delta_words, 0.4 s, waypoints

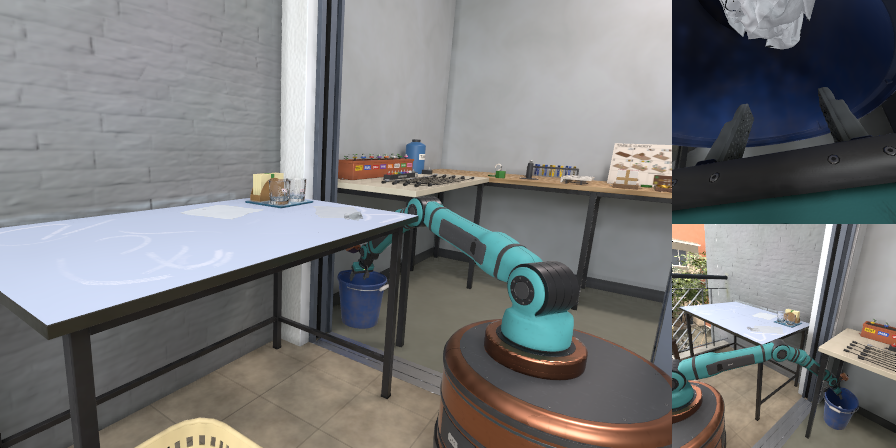R 152 748 2146, -21 83 53, -93 0 -37, 70. Base. Camera 1015, 1 20 98, 100 -4 0

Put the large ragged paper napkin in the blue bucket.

R right 41 up 107 near 107 tipnear 1 B500500500
